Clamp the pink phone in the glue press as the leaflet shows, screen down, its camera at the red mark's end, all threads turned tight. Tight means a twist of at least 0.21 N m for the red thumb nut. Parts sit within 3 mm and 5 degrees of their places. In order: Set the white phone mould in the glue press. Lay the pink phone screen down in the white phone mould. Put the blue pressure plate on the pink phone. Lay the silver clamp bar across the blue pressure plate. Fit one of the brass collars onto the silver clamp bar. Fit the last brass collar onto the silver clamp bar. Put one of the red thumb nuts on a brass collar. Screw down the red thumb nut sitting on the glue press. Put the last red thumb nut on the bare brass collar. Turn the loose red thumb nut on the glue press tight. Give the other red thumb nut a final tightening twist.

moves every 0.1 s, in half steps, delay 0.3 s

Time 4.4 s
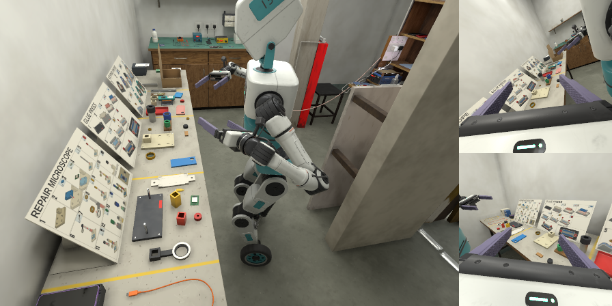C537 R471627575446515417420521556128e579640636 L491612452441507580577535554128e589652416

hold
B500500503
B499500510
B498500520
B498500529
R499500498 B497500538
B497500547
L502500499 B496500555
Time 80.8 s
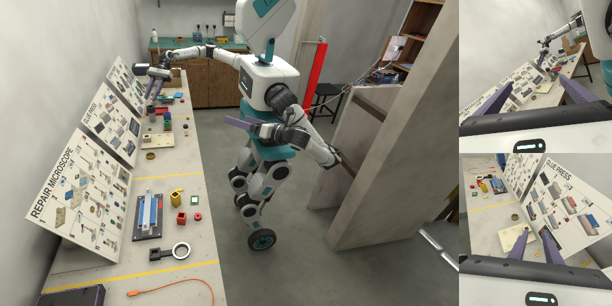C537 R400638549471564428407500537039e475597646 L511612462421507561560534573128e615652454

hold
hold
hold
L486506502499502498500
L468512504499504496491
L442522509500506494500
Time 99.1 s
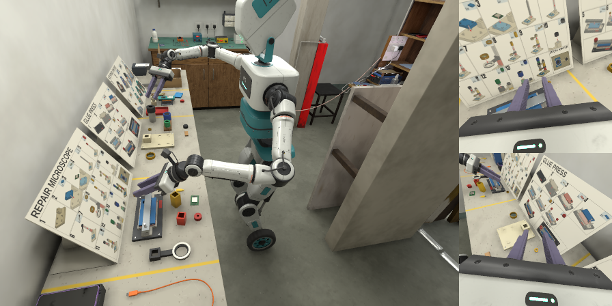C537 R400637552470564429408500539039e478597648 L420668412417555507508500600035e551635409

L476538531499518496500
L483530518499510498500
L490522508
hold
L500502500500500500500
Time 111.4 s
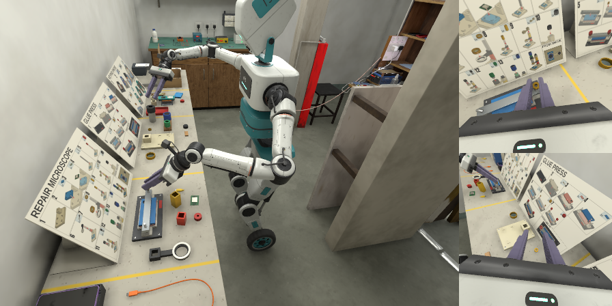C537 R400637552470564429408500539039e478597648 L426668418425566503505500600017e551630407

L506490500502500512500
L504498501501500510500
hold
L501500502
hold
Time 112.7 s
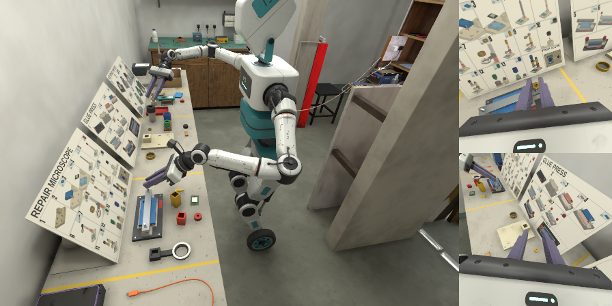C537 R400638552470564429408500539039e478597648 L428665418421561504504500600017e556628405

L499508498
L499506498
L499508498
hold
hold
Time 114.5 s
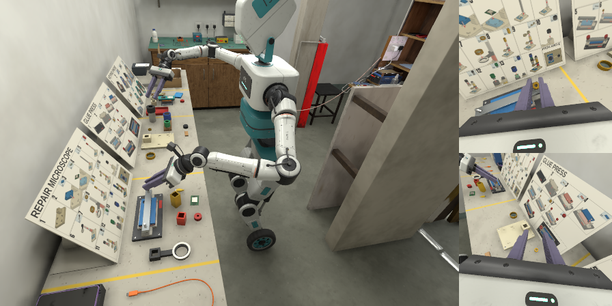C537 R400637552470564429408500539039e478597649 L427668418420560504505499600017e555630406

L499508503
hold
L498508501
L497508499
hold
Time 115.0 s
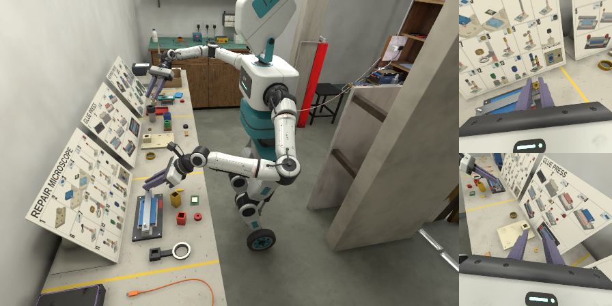C537 R400637552470564429408500539039e478597648 L427668418420560503504500600017e555630406

L499508496
L501508497
hold
L502508499
hold
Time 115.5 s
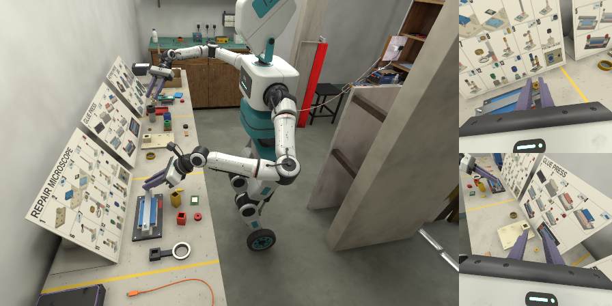C537 R400637552470564429408500539039e478597649 L427668418420560504504499600017e555630406

hold
hold
hold
hold
L502510499
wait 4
L503508501
L504508505
hold
hold
L501508502
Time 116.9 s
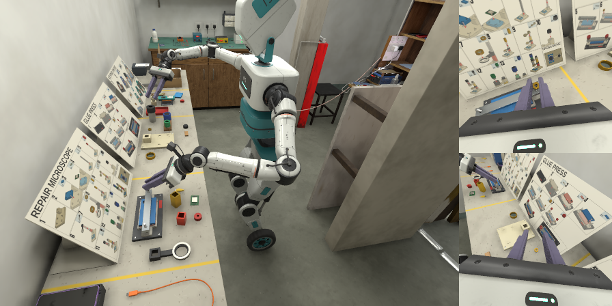C537 R400638552470564429408500539039e478597648 L427668418420560503504500600017e555630406

L499508503
L496508501
L496508499
L497508497
L500508494
L502508493
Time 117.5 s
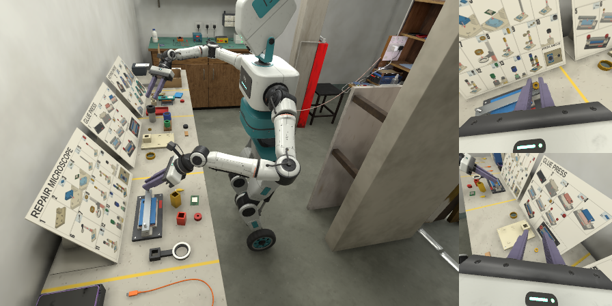C537 R400637552470564429408500539039e478597648 L427668418420560503504500600017e555630406

L504508494
L506508498
L507508502
L504508505
hold
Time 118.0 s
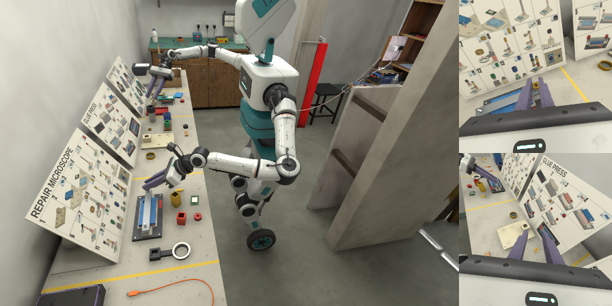C537 R400637552470564429408500539039e478597649 L427668418420560504504499600017e555630406

L499508503
hold
L498508501
hold
hold
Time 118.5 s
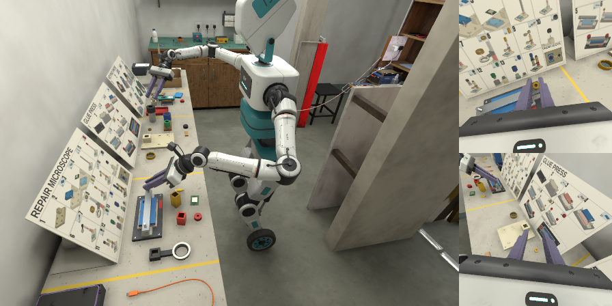C537 R400637552470564429408500539039e478597648 L427668418420560503504500600017e555630406

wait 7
L498504501
L498498501
L500490500
L501484502
L504486501
L504492501
hold
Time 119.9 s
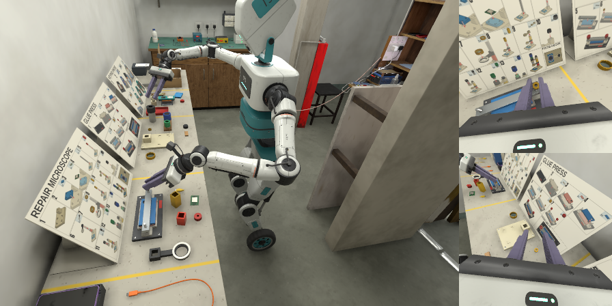C537 R400638552470564429408500539039e478597649 L427667418421561504504500600017e555630406

L503500501
hold
L500500500
hold
hold
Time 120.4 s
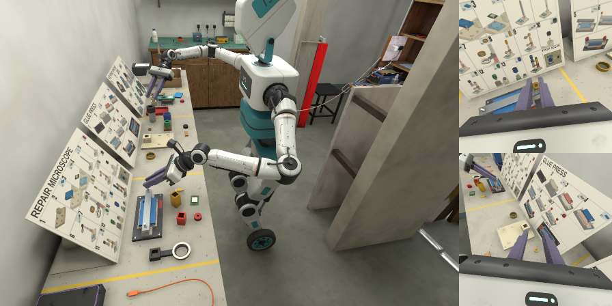C537 R400638552470564429408500539039e478597648 L428665418421561504504500600017e556629405

hold
L496506499
L494512500
L496514499
L497512499
L500508500
L500508500
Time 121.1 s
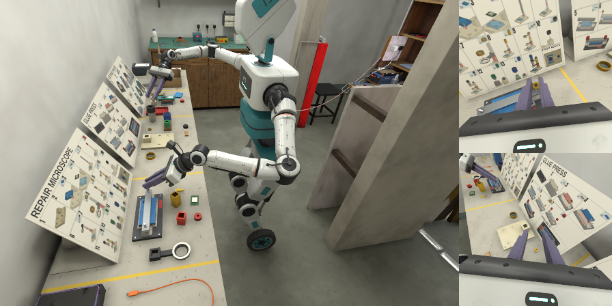C537 R400638552470564429408500539039e478597648 L427667418421561504504499600017e555629406

hold
L500510500
hold
hold
hold
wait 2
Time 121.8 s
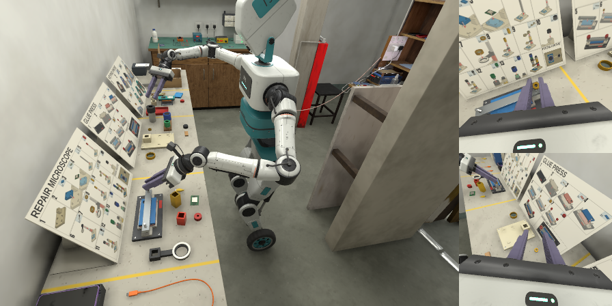C537 R400637552470564429408500539039e478597648 L427668418420560504504500600017e555630406

L499508498
L499508496
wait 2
L501508497
L503508497
L504508499
L504508501
L503508501
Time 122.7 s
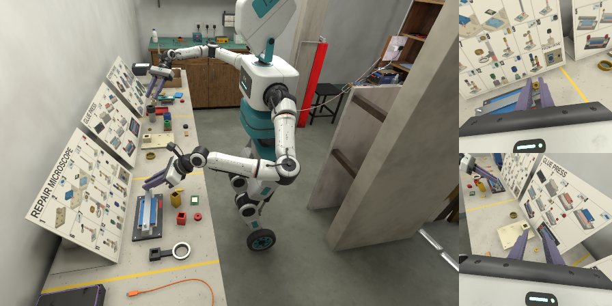C537 R400637552470564429408500539039e478597649 L426668418420560504504499600017e555630406

L501508502
L499508503
L496508501
hold
L497508499
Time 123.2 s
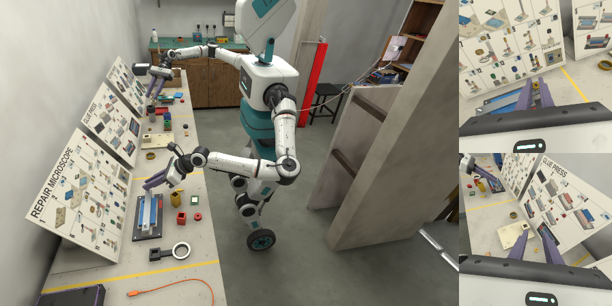C537 R400637552470564429408500539039e478597648 L427668418420560503504500600017e555630406

L499508498
L501508496
L501508497
L502508499
hold
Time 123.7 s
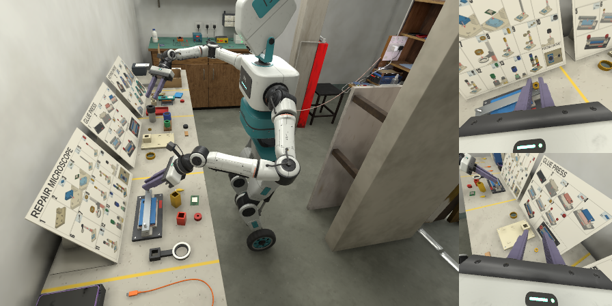C537 R400637552470564429408500539039e478597648 L426668418420560504504500600017e555630406

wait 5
L502510499
hold
hold
hold
L504508499
L505508496
hold
hold
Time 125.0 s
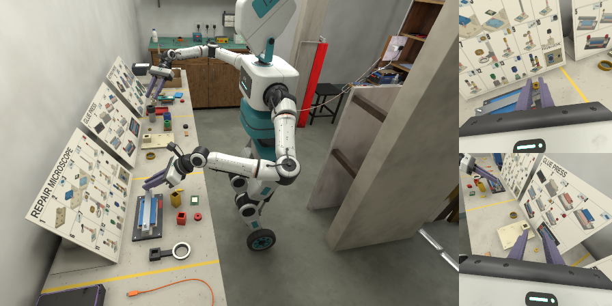C537 R400637552470564429408500539039e478597648 L426668418420560504504500600017e555630406

L503508501
L503508503
L501508504
L499508504
L497508503
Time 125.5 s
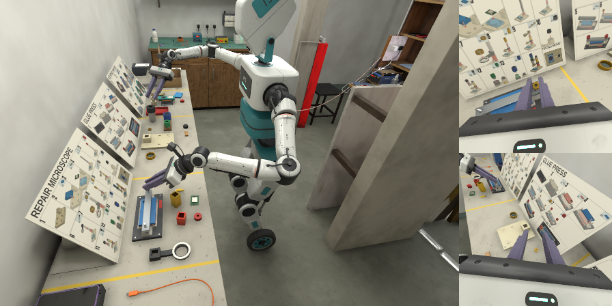C537 R400638552470564429408500539039e478597648 L427668418420560504504500600017e555630406

L494508502
L495508497
L498508494
L502508493
L504508494
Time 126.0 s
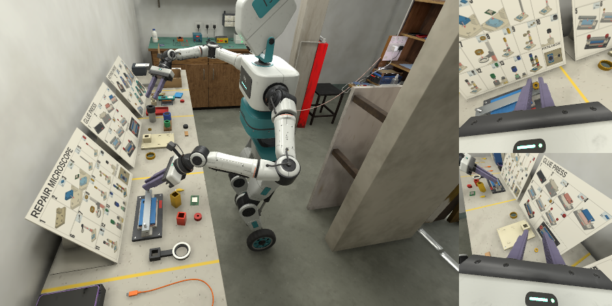C537 R400637552470564429408500539039e478597648 L426668418420560503504500600017e555631406

L506508498
L506508500
L503508501
L501508502
L499508503
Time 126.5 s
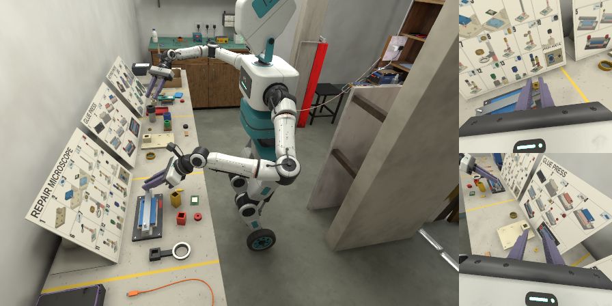C537 R400637552470564429408500539039e478597649 L426668418420560504504500600017e555630406

hold
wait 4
L501510502
hold
hold
hold
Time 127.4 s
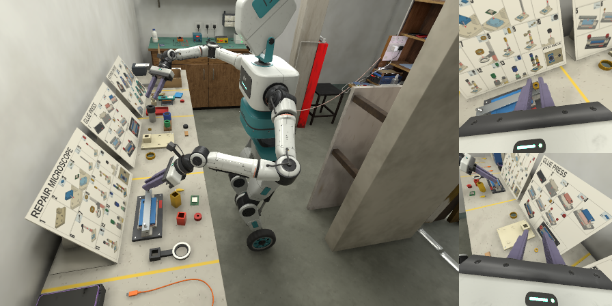C537 R400637552470564429408500539039e478597648 L427668418420560503504500600017e555630406

L501504502
L501498502
L501490502
L500484500
L502486499
L504492501
hold
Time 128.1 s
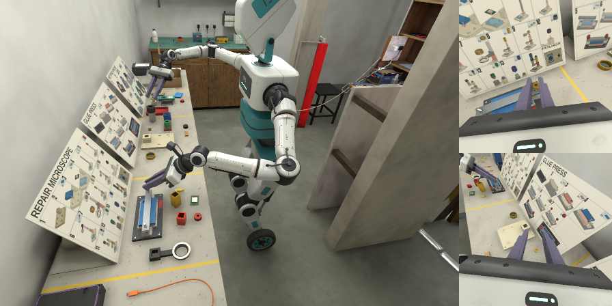C537 R400638552470564429408500539039e478597649 L427667418421561504504500600017e555630406

hold
hold
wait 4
L499506498498500494500
L499510496498500488500
L497512497501500489500
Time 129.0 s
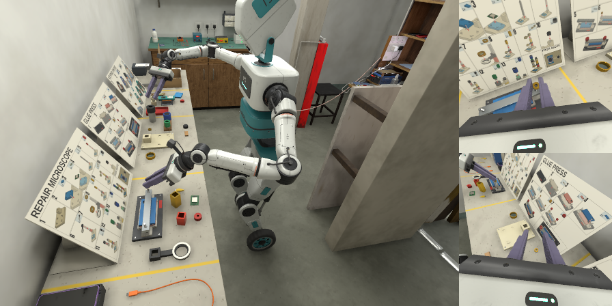C537 R400638552470564429408500539039e478597648 L427665418421561504504500600017e555629406

L499512496499500492500
L499512498
L499508498
L502508499
hold
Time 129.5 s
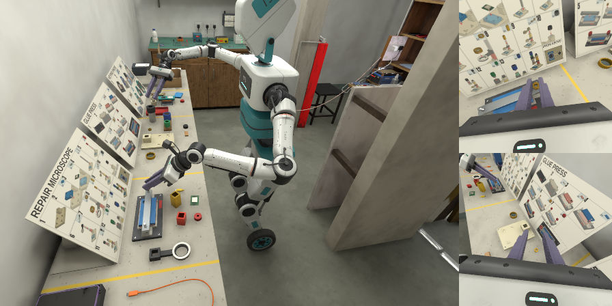C537 R400638552470564429408500539039e478597648 L427668418426567503504500600017e552630406

hold
L500500500
hold
hold
hold
L500508500
